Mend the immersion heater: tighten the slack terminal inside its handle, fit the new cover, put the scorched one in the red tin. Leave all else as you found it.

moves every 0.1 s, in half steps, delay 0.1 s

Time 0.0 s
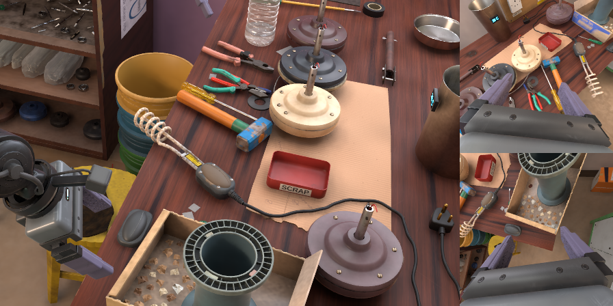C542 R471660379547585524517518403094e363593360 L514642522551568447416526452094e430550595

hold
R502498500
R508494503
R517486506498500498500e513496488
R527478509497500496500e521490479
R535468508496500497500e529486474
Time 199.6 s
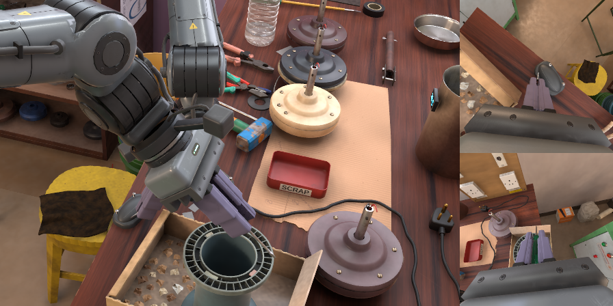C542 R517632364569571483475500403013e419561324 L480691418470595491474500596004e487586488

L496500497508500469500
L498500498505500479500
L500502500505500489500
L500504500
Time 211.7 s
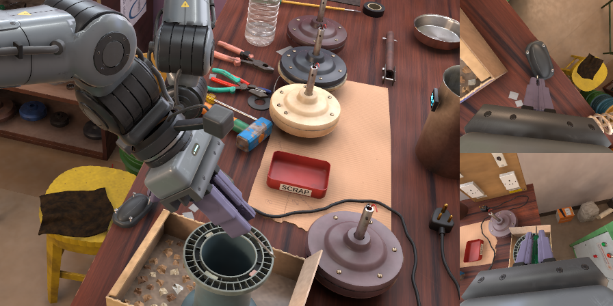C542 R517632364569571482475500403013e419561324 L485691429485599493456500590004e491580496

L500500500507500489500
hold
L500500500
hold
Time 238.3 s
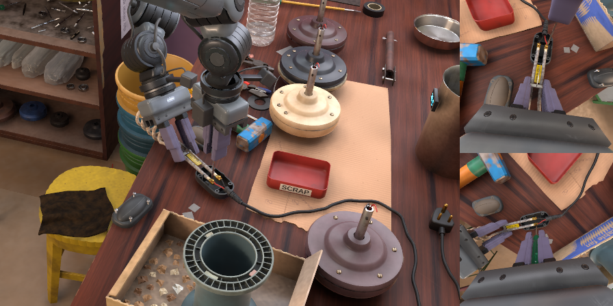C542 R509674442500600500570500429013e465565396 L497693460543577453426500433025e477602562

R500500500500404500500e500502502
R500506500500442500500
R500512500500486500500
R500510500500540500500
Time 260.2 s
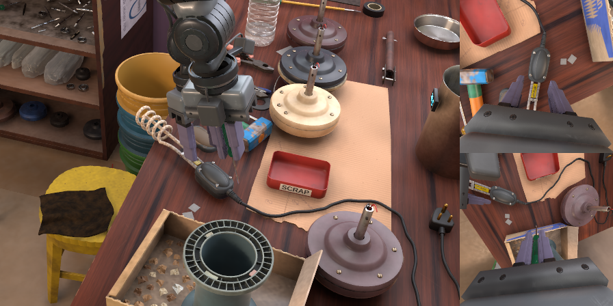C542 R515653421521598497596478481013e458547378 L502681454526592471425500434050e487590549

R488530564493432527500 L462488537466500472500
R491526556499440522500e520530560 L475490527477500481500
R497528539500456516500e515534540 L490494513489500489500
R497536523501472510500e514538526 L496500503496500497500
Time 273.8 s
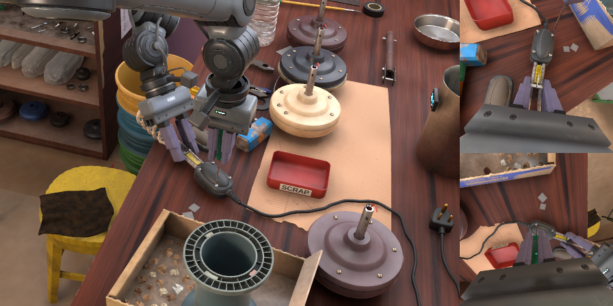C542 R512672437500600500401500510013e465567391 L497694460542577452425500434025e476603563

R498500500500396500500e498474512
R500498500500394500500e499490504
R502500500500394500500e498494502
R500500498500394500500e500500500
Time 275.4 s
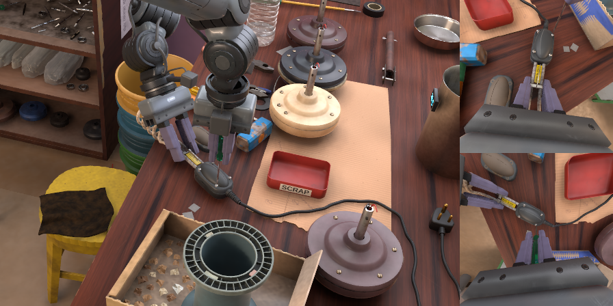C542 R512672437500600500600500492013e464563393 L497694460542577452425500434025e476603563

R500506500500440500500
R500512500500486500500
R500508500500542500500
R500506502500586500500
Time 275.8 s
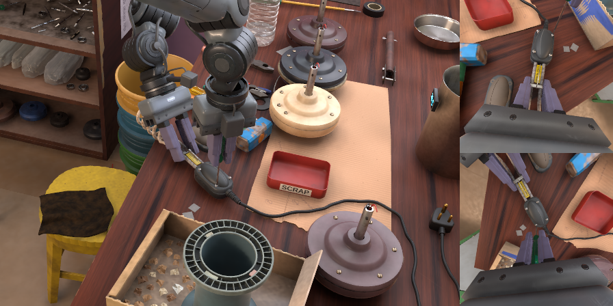C542 R512673437500600500595500533013e465564393 L497694460542577452425500434025e476603563

R500506500500604500500
R500506500502610500500
R498506500502610500500
R498506500502608500500
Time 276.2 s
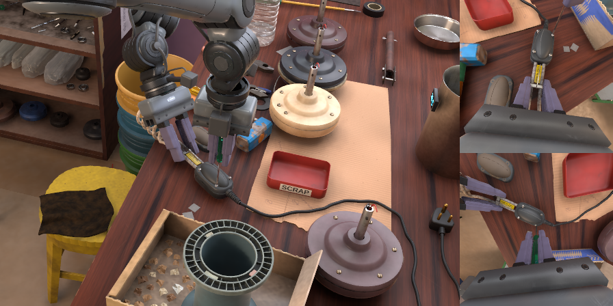C542 R512673437500600499590500457013e465571389 L497694460542577452425500434025e476603563

R498506502502608500500e500524488
R500506502500610500500
R500506502500610500500
R500506500502610500500e499520490
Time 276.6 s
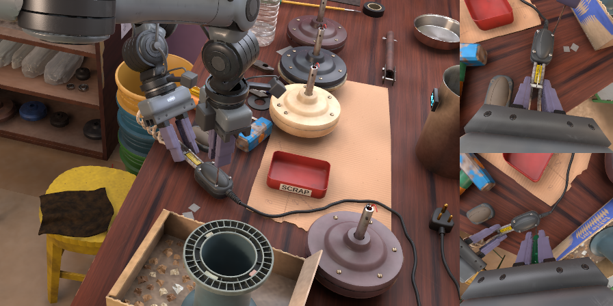C542 R512673437500600499530499405013e465576388 L497694460542577452425500434025e476603563

R500506500502608500500e501504496
R500506502500608500500e502504500
R498506502500610500500e500504500 Le500500498
R498506502500610498500e500504498
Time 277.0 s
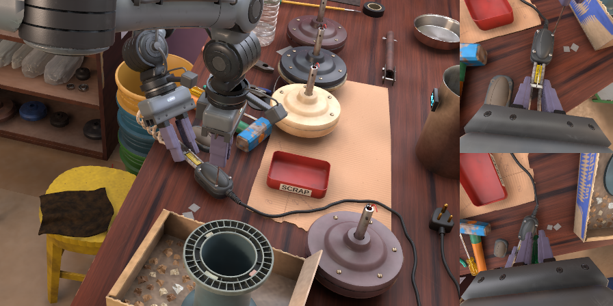C542 R512673437499600500461499408013e465577387 L497694460542577452425500434025e476604563

R500508500500608498500e500504498
R500506500500608500500e500506500
R500506500502608500500e501504496
R500506500500608500500e500504500
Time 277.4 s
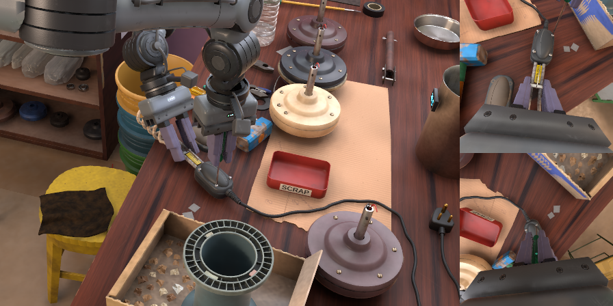C542 R512673437500600500406500467013e465577387 L497694460542577452425500434025e476603563

R500506500500608500500e500504500
R500506500500608498500e502506498
R500506500500608498500e502502500
R502506500500608500500e500504498
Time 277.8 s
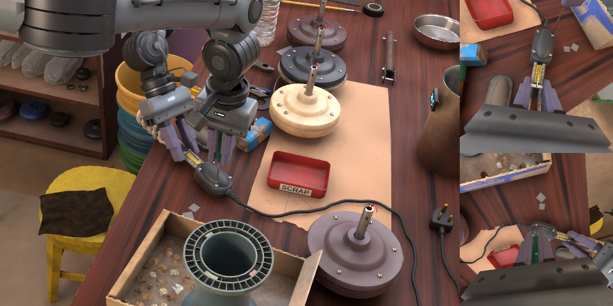C542 R512673437500600500416500555013e465577387 L497694460542577452425500434025e476603563

R502506500502608500500e500506498 Le500502500
R498506498500600500500e500506498
R498508500500562500500
R500506500
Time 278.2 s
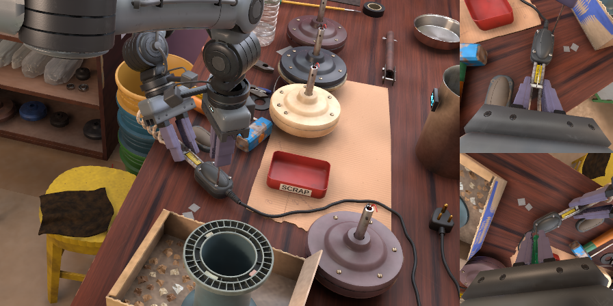C542 R512673437500600500476500597013e465577387 L497694460542577452425500434025e476603563

hold
hold
R498500500
R498494500500494500500
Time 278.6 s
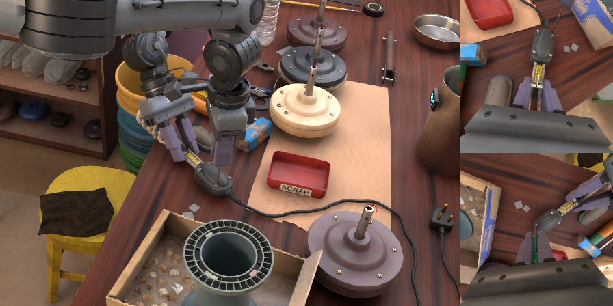C542 R512673437500600500479500598013e465578387 L497694460542577452425500434025e476603563

R500494500500456500500
R502496500500414500500e503468506
R500498500500396500500
R500498500500394500500
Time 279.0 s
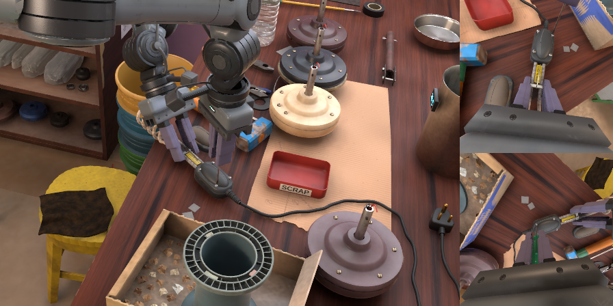C542 R512672437500600500432500573013e465572388 L497694460542577452425500434025e476603563

R500498500500394500500
R500500500500394500500e498464514
R500500500500396500500
R500498498500396500500
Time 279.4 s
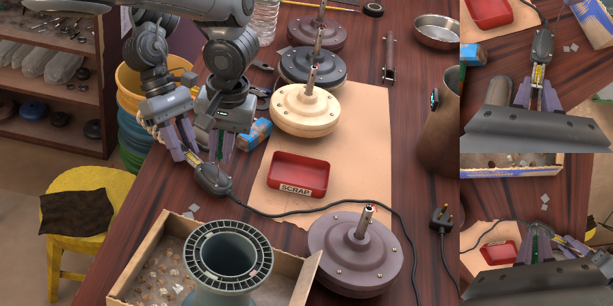C542 R512672437500600500400500501013e465566392 L497694460542577452425500434025e476603563

R500498498500394500500e499484506
R500500498500394500500e500496502
R500500500500394500500e500498502
R500500500500394500500e498494502
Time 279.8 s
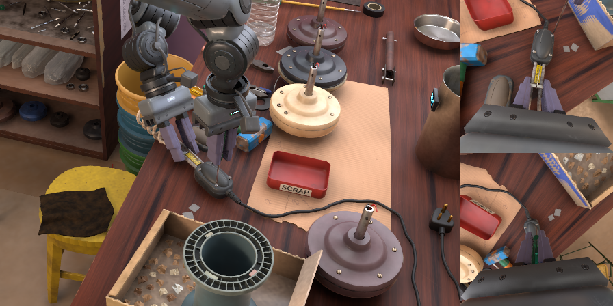C542 R511672437500600500431500427013e465563393 L497694460542577452425500434025e476603563

R500500500500394500500e500500500
R500500500500394500500e500502498
R500500498500394500500e500498500
R500500498500394500500e500498502
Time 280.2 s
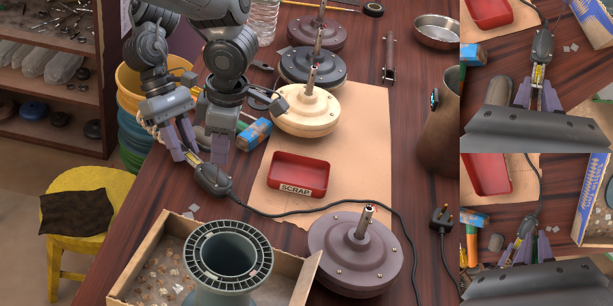C542 R512672437500600500496500400013e465563393 L497694460542577452425500434025e476603563

R500500500500394500500e500500500
R500502500500394500500e500502498
R500500500500394500500e500500498
R502500498500394500500e500500500
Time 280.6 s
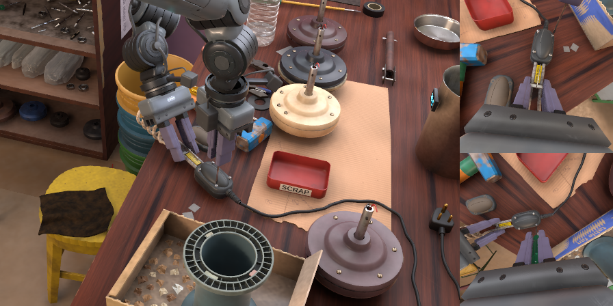C542 R511672437500600500577500436013e465563393 L497694460542577452425500434025e476603563

R502500500500394500500e500500500
R500500500500394500500e500500500
R500500500500394500500e500500500
R502500500500402500500e501500504
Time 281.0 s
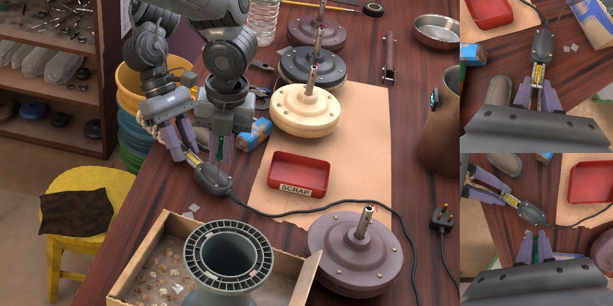C542 R512672437500600500599500513013e465563393 L497694460542577452425500434025e476603563

R500506500500440502500
R500512500500486500500
R500510500500542500500
R500506500500586500500
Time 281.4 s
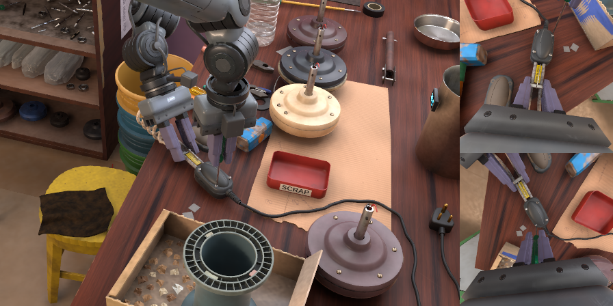C542 R512673437500600500595500533013e465563393 L497694460542577452425500434025e476603563

R498506500500604500500
R498506500500610500500
R498506500502610500500
R498506500502608500500
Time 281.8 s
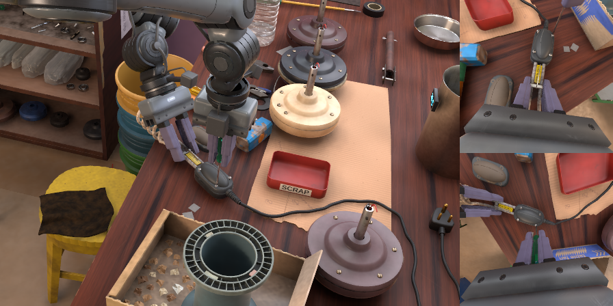C542 R512673437500600500585500448013e465571389 L497694460542577452425500434025e476603563

R498506500502608500500e498524488
R498506500500610500500
R500506502500610500500
R500506502502610500500e501518494
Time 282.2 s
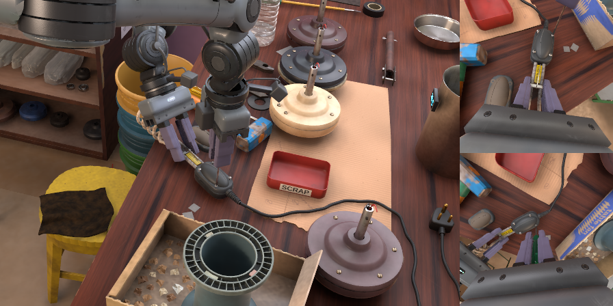C542 R512673437500600499530499405013e465575388 L497694460542577452425500434025e476603563

R500506500502610500500e501506496
R498506500500608500500e502506500
R498506500500608500500e502502500
R498506502500610500500e500506500
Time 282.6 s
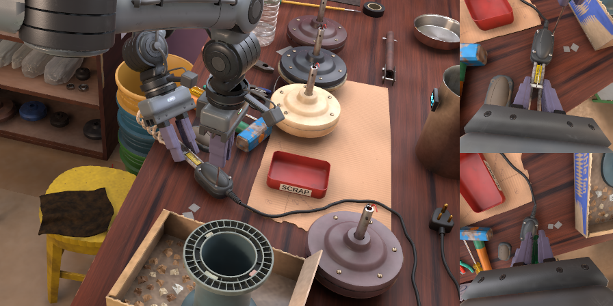C542 R512673437500600500452500413013e465577387 L497694460542577452425500434025e476603563

R500506502502610500500e500504498 Le501500496
R500506502502608500500e502502498
R500508500500608500500e500508500
R498506500500608500500e500506498
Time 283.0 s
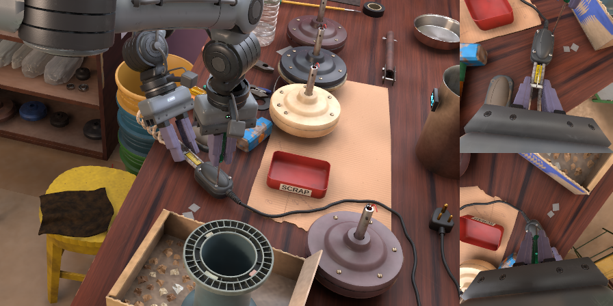C542 R512673437500600500401500486013e465577387 L497694460542577452425500434025e476603563

R498506500500608498500e502502498
R500506500500608500500e502504502
R500506500502608500500e502502500
R500506500502608500500e500504498 Le500502500
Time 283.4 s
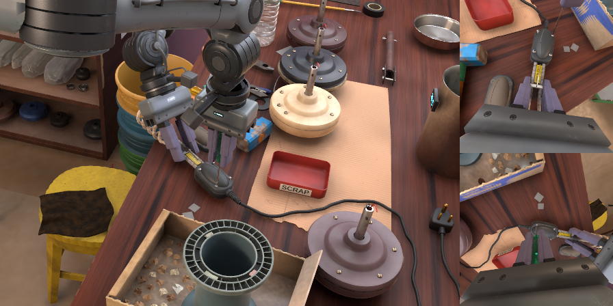C542 R512673437500600499416500554013e465577387 L497694460542577452425500434025e476603563

R500508500500608500500e502504500
R500506500500600500500e500514498
R498506500500562498500
R500508500502524500500
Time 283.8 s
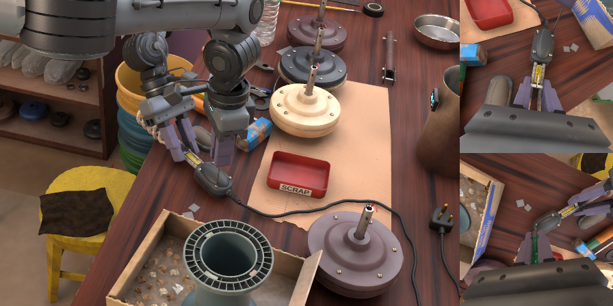C542 R512673437500600500477500597013e465578387 L497694460542577452425500434025e476603563

R500506500
hold
hold
R500500500
